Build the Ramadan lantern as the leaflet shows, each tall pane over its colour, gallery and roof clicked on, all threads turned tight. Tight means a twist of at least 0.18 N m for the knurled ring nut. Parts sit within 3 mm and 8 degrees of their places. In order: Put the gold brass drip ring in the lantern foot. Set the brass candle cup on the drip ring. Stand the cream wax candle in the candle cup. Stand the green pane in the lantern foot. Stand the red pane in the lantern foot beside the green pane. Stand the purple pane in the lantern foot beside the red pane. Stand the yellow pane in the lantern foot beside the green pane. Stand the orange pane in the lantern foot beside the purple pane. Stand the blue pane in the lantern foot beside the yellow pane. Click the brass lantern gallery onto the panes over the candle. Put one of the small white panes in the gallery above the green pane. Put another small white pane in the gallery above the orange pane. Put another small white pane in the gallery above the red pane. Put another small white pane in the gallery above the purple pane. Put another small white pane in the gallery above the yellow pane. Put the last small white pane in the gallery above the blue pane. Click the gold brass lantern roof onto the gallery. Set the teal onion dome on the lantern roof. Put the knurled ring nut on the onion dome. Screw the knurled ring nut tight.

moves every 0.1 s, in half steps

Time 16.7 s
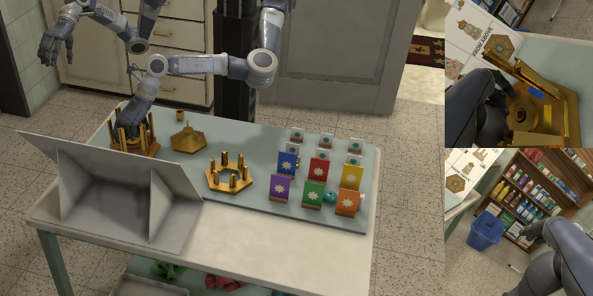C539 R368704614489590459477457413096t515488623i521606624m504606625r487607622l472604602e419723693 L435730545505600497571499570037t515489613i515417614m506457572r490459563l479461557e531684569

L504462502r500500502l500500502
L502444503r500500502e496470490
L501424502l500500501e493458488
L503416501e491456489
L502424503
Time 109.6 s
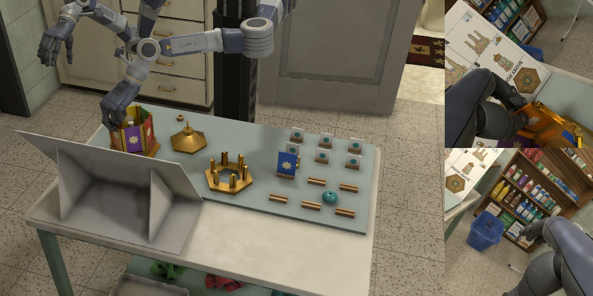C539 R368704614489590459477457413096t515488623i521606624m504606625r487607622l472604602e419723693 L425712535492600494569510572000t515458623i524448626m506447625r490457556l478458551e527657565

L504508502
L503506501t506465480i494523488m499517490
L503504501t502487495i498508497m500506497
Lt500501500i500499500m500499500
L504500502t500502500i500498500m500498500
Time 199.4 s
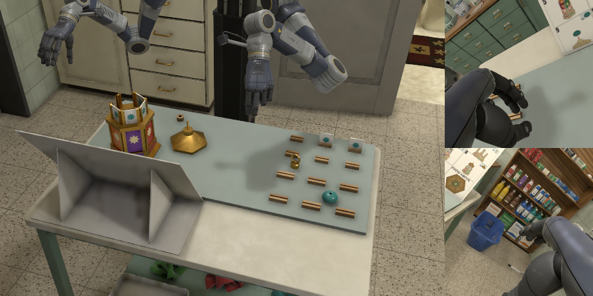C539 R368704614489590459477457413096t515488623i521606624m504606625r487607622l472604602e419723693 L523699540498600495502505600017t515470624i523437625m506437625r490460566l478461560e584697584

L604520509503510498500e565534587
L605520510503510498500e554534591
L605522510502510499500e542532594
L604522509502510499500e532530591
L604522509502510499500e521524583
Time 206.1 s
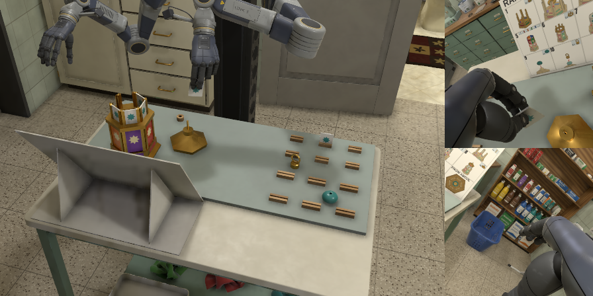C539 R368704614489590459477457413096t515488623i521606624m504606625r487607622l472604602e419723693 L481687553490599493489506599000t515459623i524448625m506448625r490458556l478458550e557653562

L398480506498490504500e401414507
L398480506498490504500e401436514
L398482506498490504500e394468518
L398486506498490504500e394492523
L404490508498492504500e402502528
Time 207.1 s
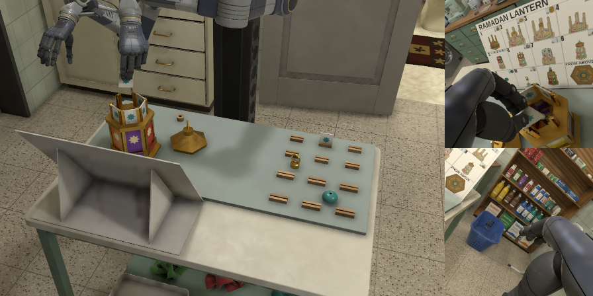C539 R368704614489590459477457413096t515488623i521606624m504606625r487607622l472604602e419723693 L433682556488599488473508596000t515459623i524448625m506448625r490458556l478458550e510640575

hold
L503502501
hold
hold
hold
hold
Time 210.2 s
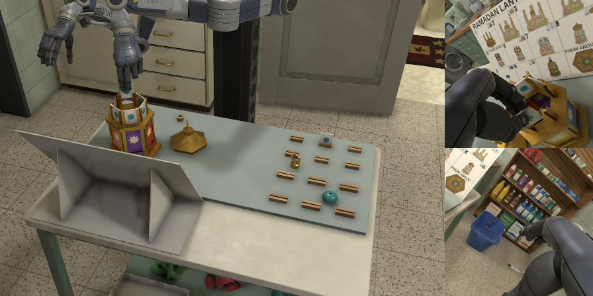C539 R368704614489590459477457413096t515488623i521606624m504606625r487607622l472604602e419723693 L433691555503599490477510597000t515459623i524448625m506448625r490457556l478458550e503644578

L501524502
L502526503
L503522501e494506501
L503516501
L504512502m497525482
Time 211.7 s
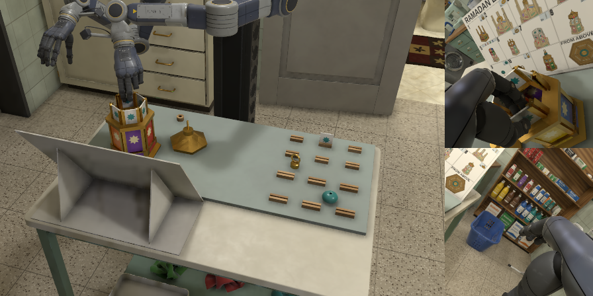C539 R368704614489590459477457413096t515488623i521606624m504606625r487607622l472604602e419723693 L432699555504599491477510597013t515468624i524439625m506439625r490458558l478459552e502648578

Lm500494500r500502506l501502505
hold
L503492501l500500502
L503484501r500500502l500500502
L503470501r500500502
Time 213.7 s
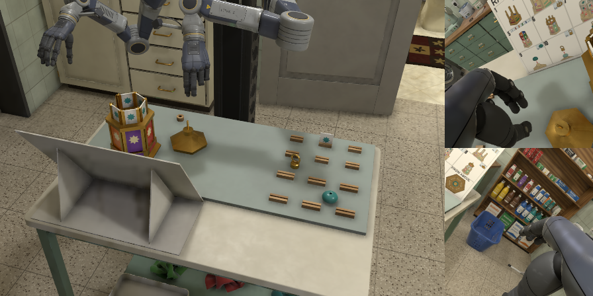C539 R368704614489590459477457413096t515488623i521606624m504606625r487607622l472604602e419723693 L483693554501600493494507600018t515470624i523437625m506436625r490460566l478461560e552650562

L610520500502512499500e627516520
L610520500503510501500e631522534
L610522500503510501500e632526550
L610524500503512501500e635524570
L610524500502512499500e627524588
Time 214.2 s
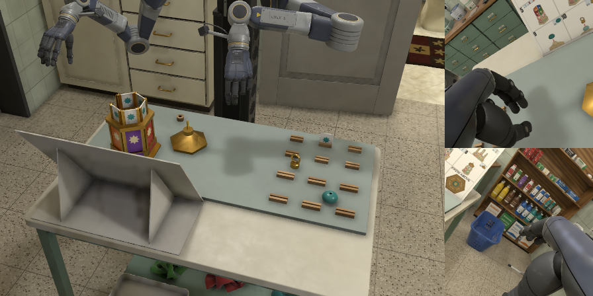C539 R368704614489590459477457413096t515488623i521606624m504606625r487607622l472604602e419723693 L512700553500600495505505600018t515470624i523437625m506436625r490460566l478461560e588656573

L610522500502510499500e618528604
L609524501503510501500e612532624
L608526499503510501500e596530636
L609526501502510499500e577526645
L609526501502510499500e557522646
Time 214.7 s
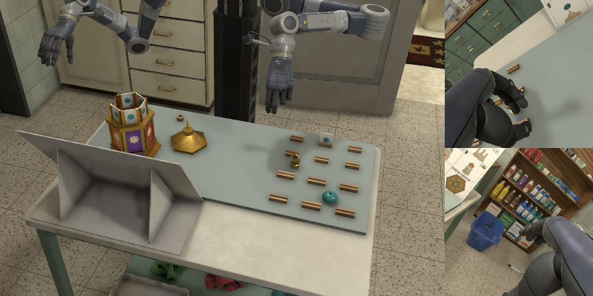C539 R369703614489590459477457413096t515488623i521606624m504606625r487607622l472604602e419723693 L542707553500600497515503599018t515470624i523437625m506436625r490460566l478461560e617664607

L608528499503510501500
L586522499503508501500
L549512500500506500500
L524506501
L517504501
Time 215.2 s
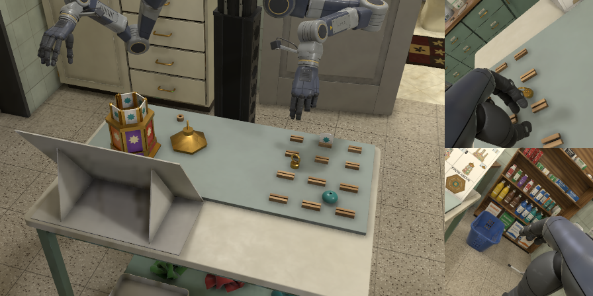C539 R369704614489590459477457413096t515488623i521606624m504606625r487607622l472604602e418723693 L558711552499600498521502598018t515470624i523437625m506436625r490460566l478461560e622668631

L518504503
L518504503500502500500
L518504503
L520506502502502499500
L517504501
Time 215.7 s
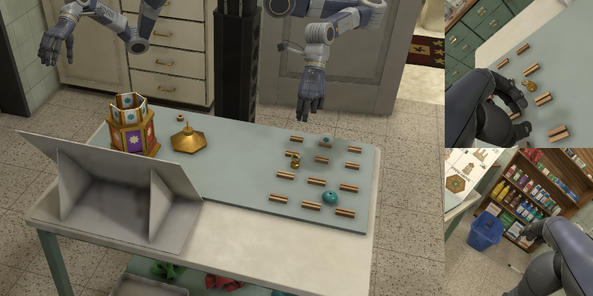C539 R369704614489590459477457413096t515488623i521606624m504606625r487607622l472604602e418723693 L563713552500600499522501598018t515470624i523437625m506436625r490460566l478461560e623669635

L513498494496504498500e485568507
L515498493e456650501
L525508503501502502500e426678498
L554522507506504501500e410656506
L579530506504506500500e408622507
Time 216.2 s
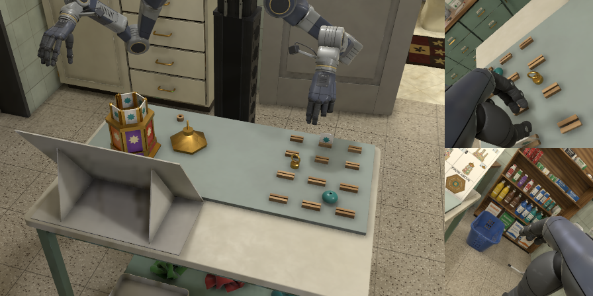C539 R369704614489590459477457413096t515488623i521606624m504606625r487607622l472604602e419723693 L572716551499600499526501597018t515470624i523437625m506437625r490460566l478461560e609702637

L576532505503506498500e428580505
L559530504502506499500e453546501
L534524502e471526499
L515518502e480518498
L506510501e489510497
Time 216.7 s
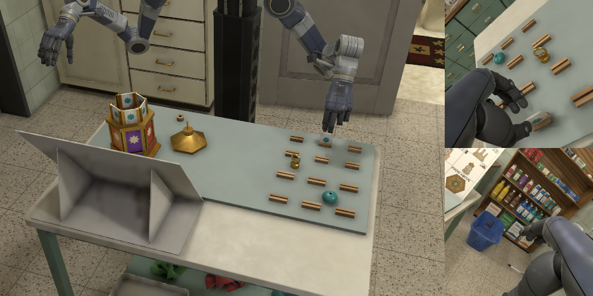C539 R369704614489590459477457413096t515488623i521606624m504606625r487607622l472604602e419723693 L583723552499600500529500596018t515470624i523437625m506437625r490460566l478461560e596716638

Le497502499
hold
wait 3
L498498501
hold
hold
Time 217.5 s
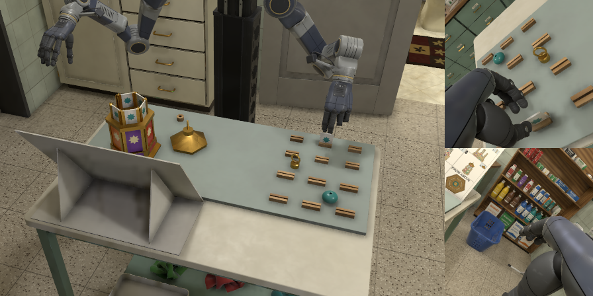C539 R368704614489590459477457413096t515488623i521606624m504606625r487607622l472604602e418723693 L583723551500600500529500596018t515470624i523437625m506437625r490460566l478461560e595716638

hold
L499512503499502498500e482514497
L500524500e464526494
L500532500e454530493
L501534502t500495500i500503501m500504500e453528496
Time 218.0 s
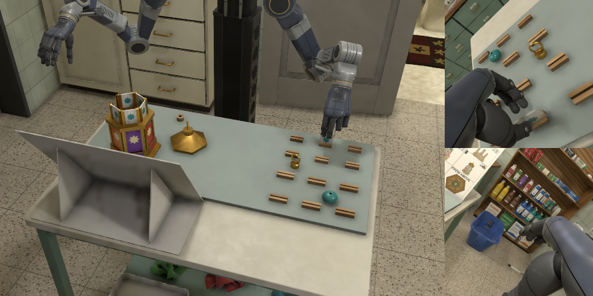C539 R368704614489590459477457413096t515488623i521606624m504606625r487607622l472604602e418723693 L583728551500600500529500596018t515469625i523437625m506437625r490460566l478461560e589721637

L499526503t500494500m500505500e463522497
L499516503i500505500m500505500e474514495
L501508502t500495500i500507500m500505500e482508494
L501504502t500495500m500505500e487506494
Lt500495500i500506500m500506500e492504495
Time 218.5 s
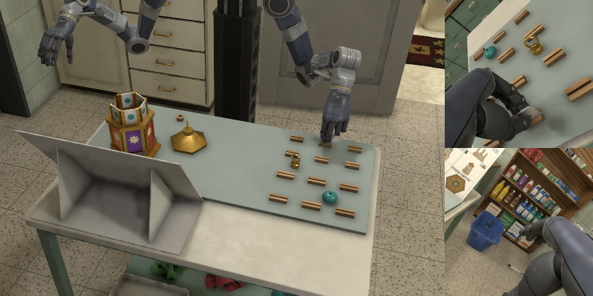C539 R368704614489590459477457413096t515488623i521606624m504606625r487607622l472604602e419723693 L583732551500600500530500596001t515461625i523445626m506445626r490460566l478461560e582725637

Lt500495500i500506500m500505500
Lt502481492i498510496m499508495r500500499l500500499
Lt505463478i496518490m499516488r500500497l501500497
Lt509452465i494525485m498523483
Lt509455467m499522485r500500497l501499497
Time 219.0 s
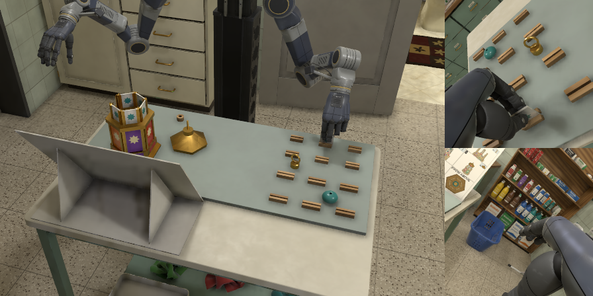C539 R368704614489590459477457413096t515488623i521606624m504606625r487607622l472604602e418723693 L583732551500600500530500596000t514458623i521446625m505446624r490460563l479461557e581725637

L502494503500500500500t509456468i497526485m499523485r500500497
L501488502r500500497l500500498e500498493
L501480502t508456469m498523485r500500497l500500498e504496488
L499472503
L486464504500504500500r500499497l500499498
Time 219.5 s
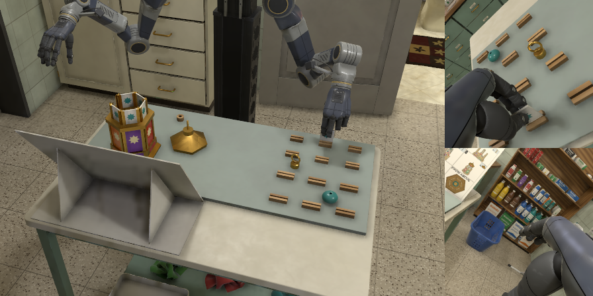C539 R368704614489590459477457413096t515488623i521606624m504606625r487607622l472604602e419723693 L582727551500600500530500595000t515458623i523447625m506447624r490460559l479460554e583724635

L463456501500510500500
L441452499499518498500
L419452498499524498500i494526486r500499498l500499498
L407454498499526498500
L403456499497526499500e523476450
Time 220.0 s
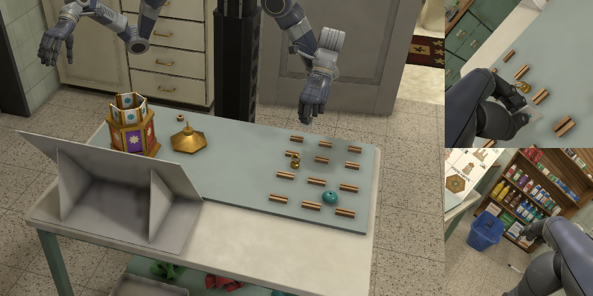C539 R368704614489590459477457413096t515488623i521606624m504606625r487607622l472604602e419723693 L562714551502600498548500588000t515458623i523447626m506447624r490459556l478458551e589719625

L401458500497528499500i494526485r499498499e520472445
L401460500497528499500e515470437
L401464500497528499500
L400466498497528499500
L400464498496528500500
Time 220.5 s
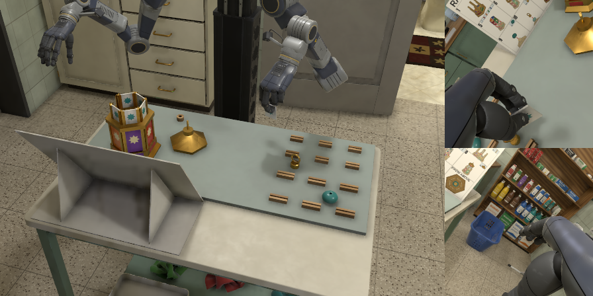C539 R369704614489590459477457413096t515488623i521606624m504606625r487607622l472604602e419723693 L538705550503600496567501574000t515458623i523447625m506447624r490457556l478458551e592711607

L400466498496528500500
L401466500496530500500
L400468501497530502500e470454425
L398468499498528501500e462456427
L400470498497528499500e450458430
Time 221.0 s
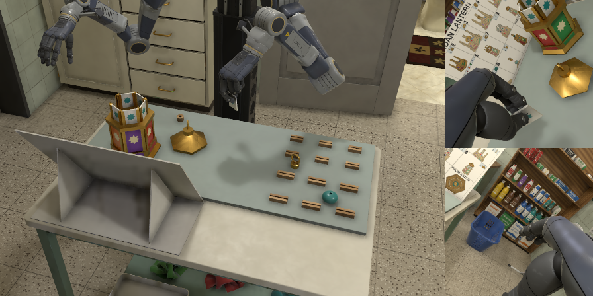C539 R368704614489590459477457413096t515488623i521606624m504606625r487607622l472604602e419723693 L507695550502600492586503550000t515458623i523447625m506447624r490457556l478458551e583699586

L400470498496528500500e445462438
L398472499497528502500e440462445
L400472501497530502500e435460451
L401472500497530502500
L400472498495528503500
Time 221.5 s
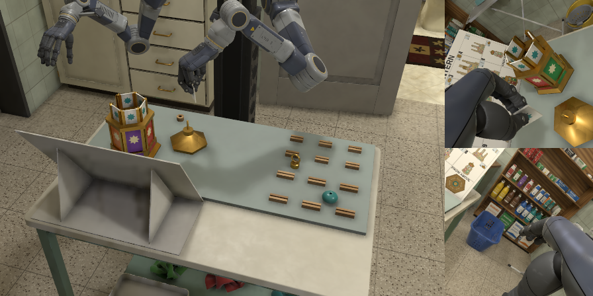C539 R368704614489590459477457413096t515488623i521606624m504606625r487607622l472604602e419723693 L479688550499599489597504524000t515458623i523447625m506447624r490457556l478458551e566688571

L400474498495528503500e417472471
L398476499497530502500
L398476499497530502500
L400478498495528503500
L400482498495528503500
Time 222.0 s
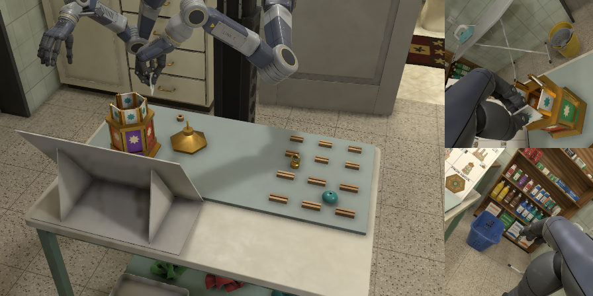C539 R368704614489590459477457413096t515488623i521606624m504606625r487607622l472604602e419723693 L450682549494599487600505497000t515458623i523447625m506447624r490457556l478458551e542678565

L402484497497528502500
L405488498498528504500
L416496498498524504500
L433504499498520504500
L458510497497514502500
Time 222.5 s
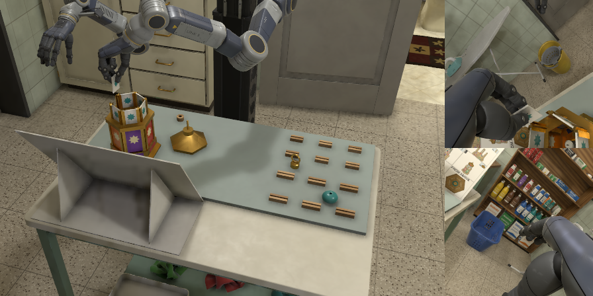C539 R368704614489590459477457413096t515488623i521606624m504606625r487607622l472604602e419723693 L426681549490599488596507474000t515458623i523447625m506447624r490457556l478458551e521669568

L481516500
L497512499498502501500
L503506501t507456470
L504500502499500503500
Le507496496
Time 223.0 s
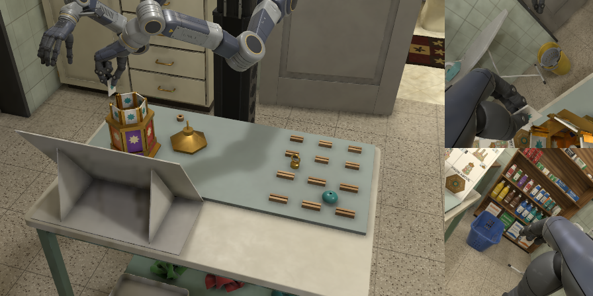C539 R368704614489590459477457413096t515488623i521606624m504606625r487607622l472604602e419723693 L425683549489598487596507472000t515458623i523447625m506447624r490457556l478458551e519669569

hold
hold
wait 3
L506498501
hold
hold
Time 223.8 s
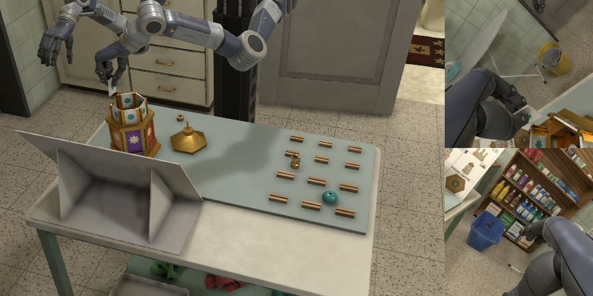C539 R368704614489590459477457413096t515488623i521606624m504606625r487607622l472604602e419723693 L425683549489598487596507472000t515458623i523447625m506447624r490457556l478458551e520669568

hold
L504506502503500501500
L506512501504502500500
L506512501504502500500
L504510502503500501500
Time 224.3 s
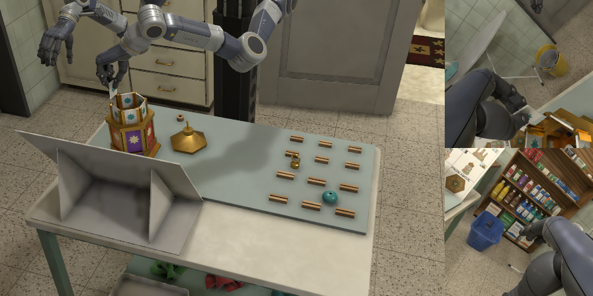C539 R368704614489590459477457413096t515488623i521606624m504606625r487607622l472604602e419723693 L425686549489599490596508472000t515458623i523447625m506447624r490457556l478458551e520670569

L503508501
L503506501
L503506501
L504506502
L505504504t506457470i493527485
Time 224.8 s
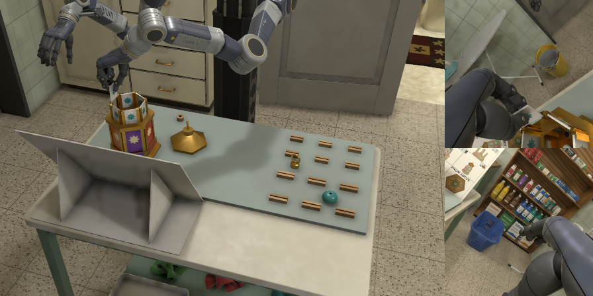C539 R368704614489590459477457413096t515488623i521606624m504606625r487607622l472604602e419723693 L425688549488599490596508472000t515458623i523447625m506447624r490457556l478458551e520672569

L504504507502500499500
L504506502506500499500
L502508499512500497500
L501510494517500497500
L501512494518500496500
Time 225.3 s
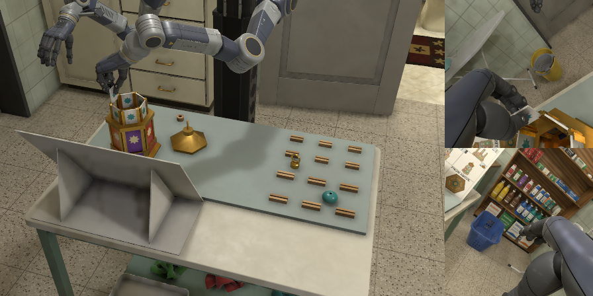C539 R368704614489590459477457413096t515488623i521606624m504606625r487607622l472604602e419723693 L425690548491600499596509473000t515458623i524447626m506447624r490457556l478458551e518671570

hold
hold
hold
hold
L503508501503500498500
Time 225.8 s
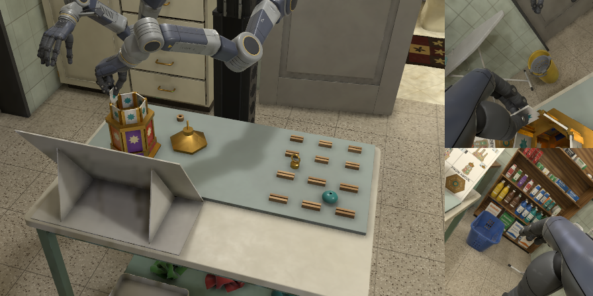C539 R368704614489590459477457413096t515488623i521606624m504606625r487607622l472604602e419723693 L425691548492600502596509474000t515458623i524447626m506447624r490457556l478458551e517671570

L503518498506500499500
L503524498
L503526501
L504522502
L504518502
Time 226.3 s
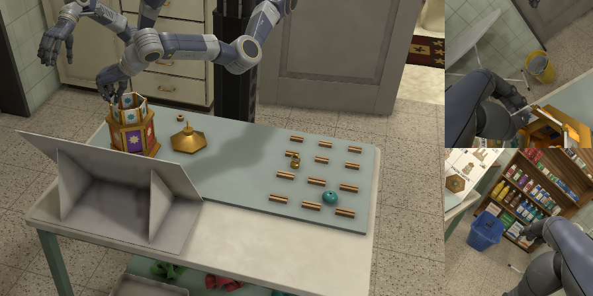C539 R368704614489590459477457413096t515488623i521606624m504606625r487607622l472604602e419723693 L425697548492600505596509474000t515458623i524447626m506446625r490457556l478458551e517673571

L503514501
L503510501
L504506502
L504504502t505465480i494521489m499517490
L504504502t501487495i498507497m500506497
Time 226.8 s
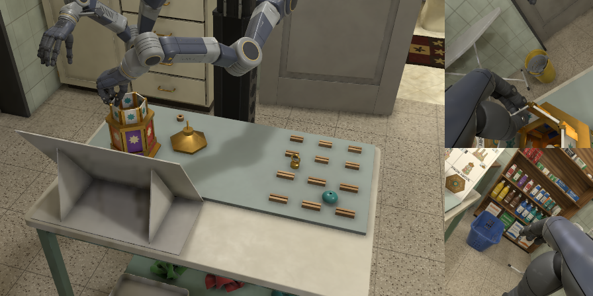C539 R368704614489590459477457413096t515488623i521606624m504606625r487607622l472604602e419723693 L425700548492600505596509474000t515458623i524447626m506446625r490457556l478458551e517675571

Lt500501500i500499500m500499500
Lt500502500i500498500m500498500
Lt500503500i500497500m500497500
Lt500503500i500496500m500496500
L503500501t500511500i500490500m500490500r500502504l500502504
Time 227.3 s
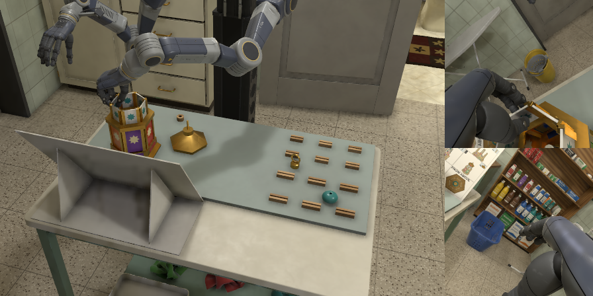C539 R368704614489590459477457413096t515488623i521606624m504606625r487607622l472604602e419723693 L425700548493600505596509474006t515463624i524442626m506441625r490457556l478458551e517675571

Lt500509500m500493500r500501504l500501503
Li500495499r500502507l501502506
Lr500500504l501500503
L504494502r500500503l500500503
L504488502r500500502l500500502
